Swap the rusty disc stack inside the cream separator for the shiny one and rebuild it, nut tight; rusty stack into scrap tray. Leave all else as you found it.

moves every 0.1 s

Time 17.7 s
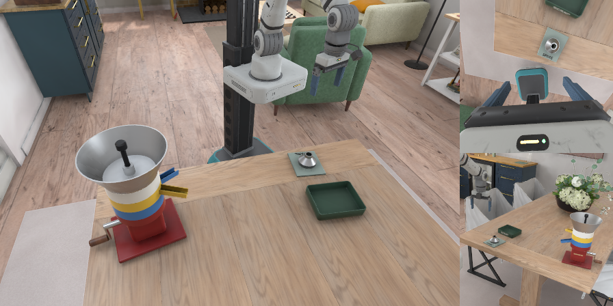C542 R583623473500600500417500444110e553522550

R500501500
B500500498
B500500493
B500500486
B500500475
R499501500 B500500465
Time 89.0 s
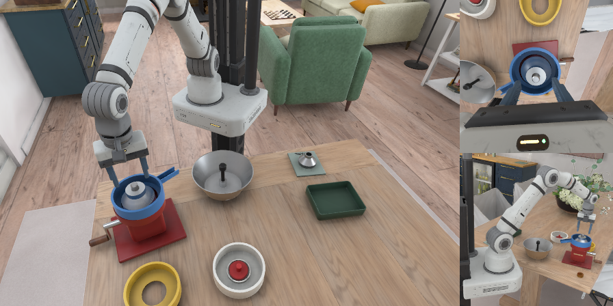C542 R437635376500600500410500457064e457542459

hold
hold
R501507501
R503514501
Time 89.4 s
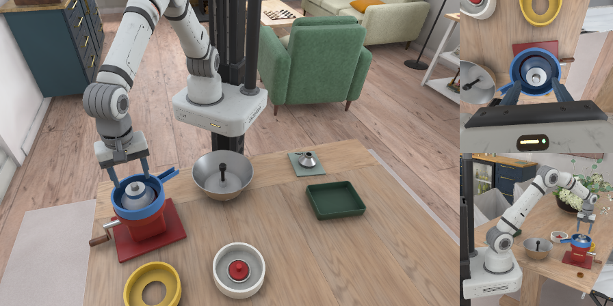C542 R437636376500600500410500457064e457542459

R503521501
R501524500
R500522500
R500516500500500500460
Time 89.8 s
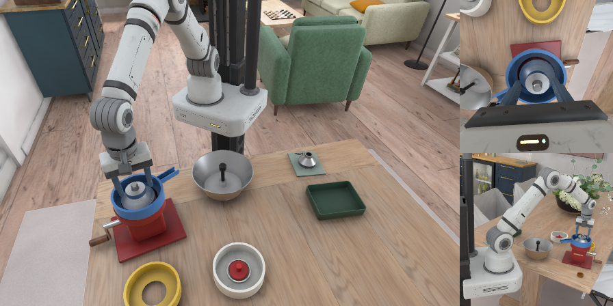C542 R437645376500600500410500457064e457544456

R500509501500500500460
R500505501500500500460
R500502500500500500460
R501502501500500500490
R501502501500500500490
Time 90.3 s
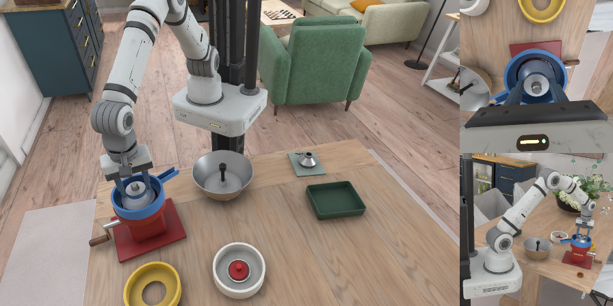C542 R437646376500600500410500457052e457545456

R501502501500500500490
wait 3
R501491501
R501478501
R501464501
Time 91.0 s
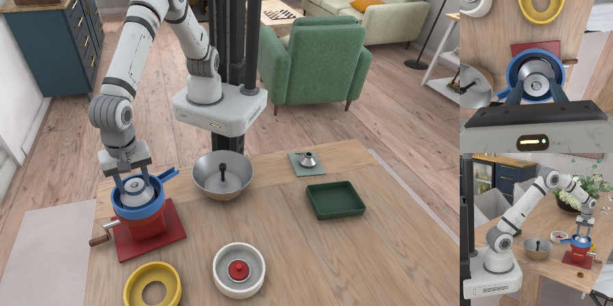C542 R437643376500600500410500457052e457544457

R501459501
R501462500
R500469500
R500482500
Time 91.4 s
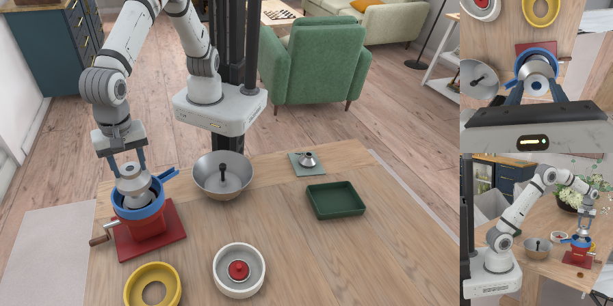C542 R437627376500600500410500457052e458540462

R500493500
hold
hold
hold
R509496500
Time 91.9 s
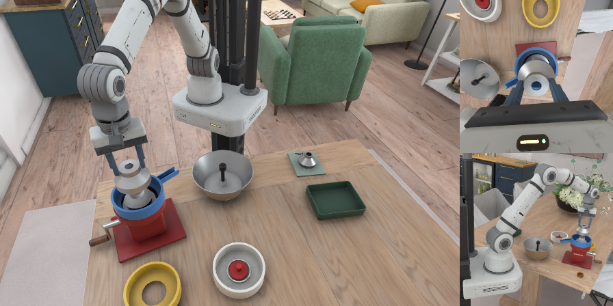C542 R437626376500600500410500457052e459539462

R521492500
R539491499
R551496499501500500500
R558504498
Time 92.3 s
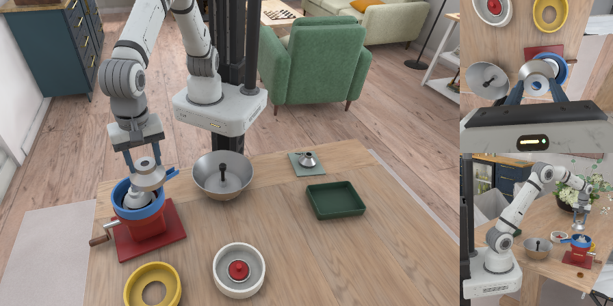C542 R448623376500600500410500457052e464538463

R557513498
R552525499
R545537499
R536548499
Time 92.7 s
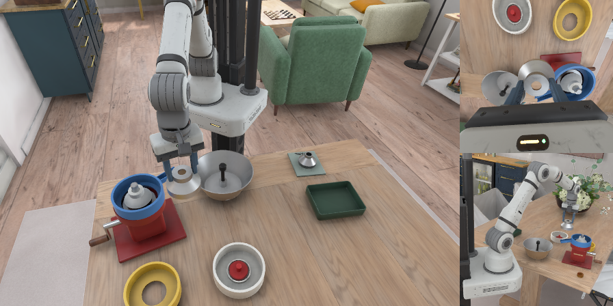C542 R472632375500600501410500457052e473539461

R528553499
R522556500
R519557500
R517558500500499500500
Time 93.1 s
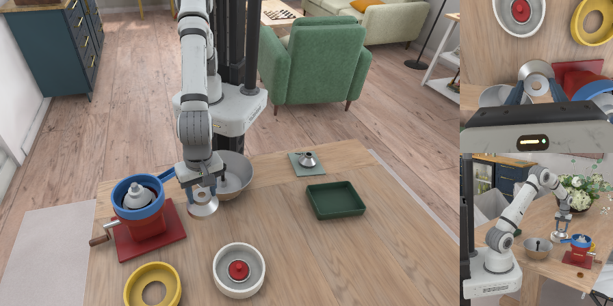C542 R482654374500600501410500457052e477546452

R516557499
R513552500
R510544500
R504531500
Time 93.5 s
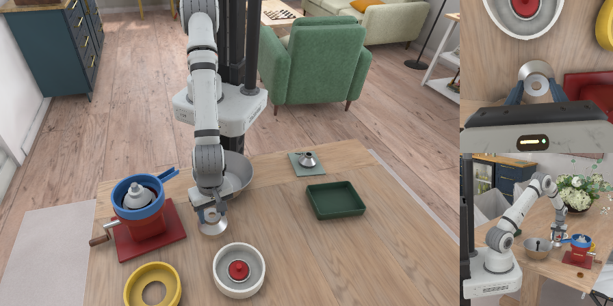C542 R487675374500600501410500456052e481556444

R501519500
R500509500
hold
hold
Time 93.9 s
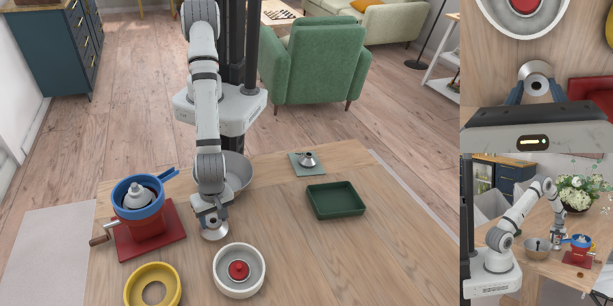C542 R488679374500600501410500456052e481559442

R500502500500500500510
R500502501500500500506
hold
hold
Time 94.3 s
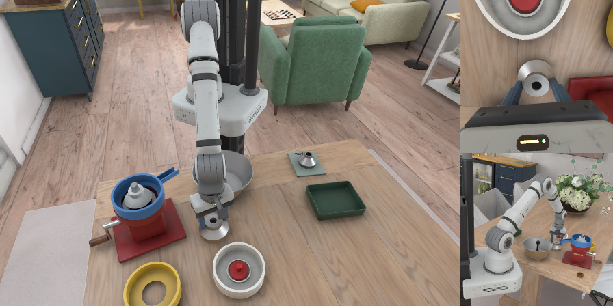C542 R488680374500600501410500456059e481559442

R500499500
R500490500
R499479500500500500493
R494464500
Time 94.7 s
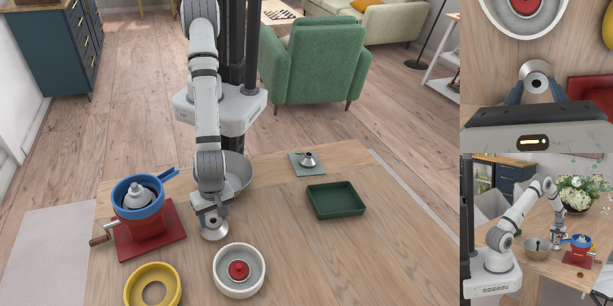C542 R488676374500600501410500456051e481557443

R488454500
R480450500
R473452501
R467455501
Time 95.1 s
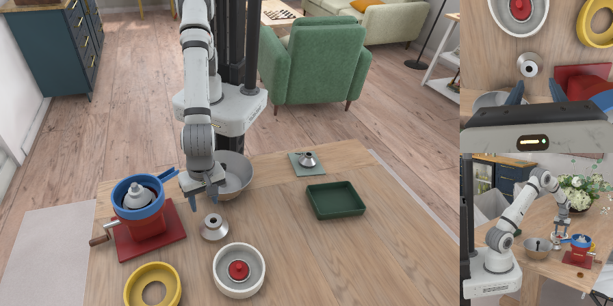C542 R482659374500600500410500456051e477547451

R463458502
R460462502
R457465502500501500500
R453469501
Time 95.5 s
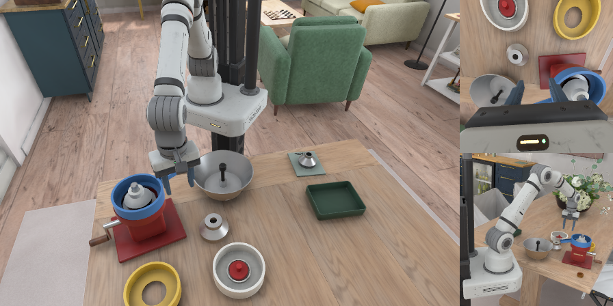C542 R465640375500600500410500456051e469542458

R451475501
R449485501
R449495502
R458504502
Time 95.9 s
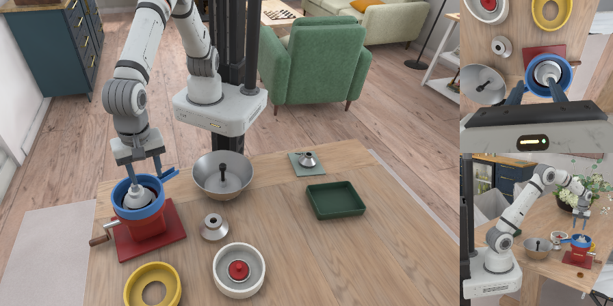C542 R444633375500600500410500457051e461541460

R471510501
R486509500
hold
hold
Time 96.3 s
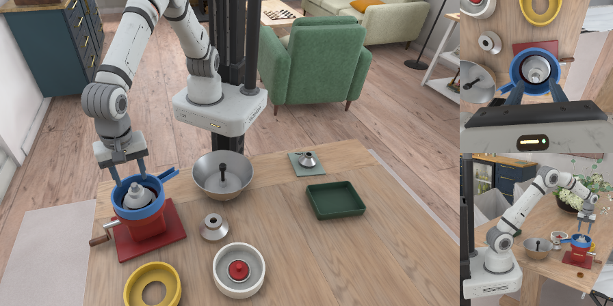C542 R436635376500600501410500457051e457542459

hold
hold
R502507500
R504515501499500500500
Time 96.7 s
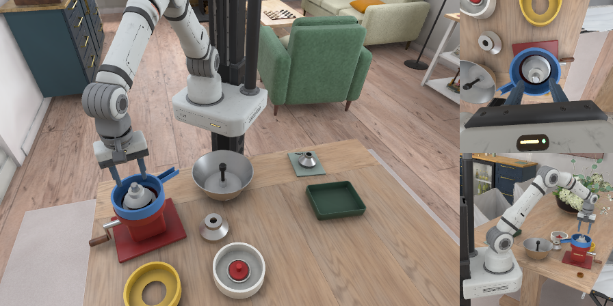C542 R437635376500600500410500457051e457542459

R503524501
R501527501
R500523500
R500516500500500500497
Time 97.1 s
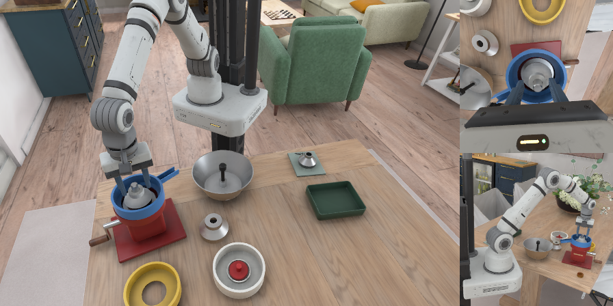C542 R437645376500600500410500457051e457545456

R501509500
R500506500
R500503500500500500497
hold
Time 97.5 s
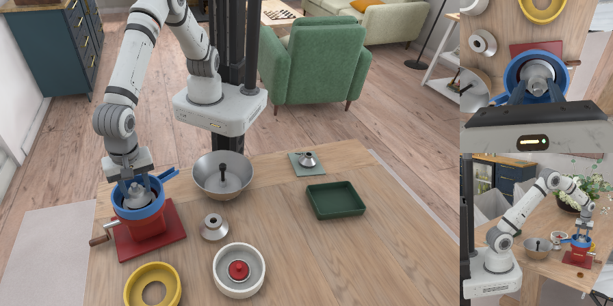C542 R438648376500600500410500457045e457545455

R500500501500500500497
hold
R501500501500500500497
hold
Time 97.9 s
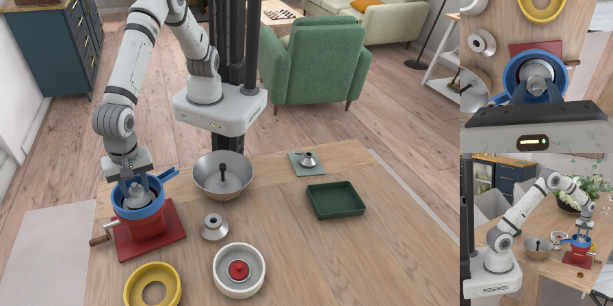C542 R437648376500600500410500457041e457545455

R502500501500500500497
hold
R502501501500500500497
hold
R502499501500500500497
R502492501
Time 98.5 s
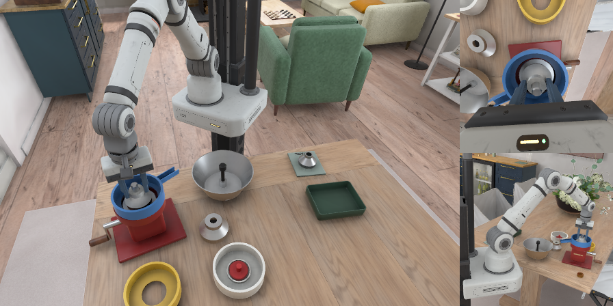C542 R437647376499600499410499457039e457545455

R502483501
R502473501
R502468501
R502469500
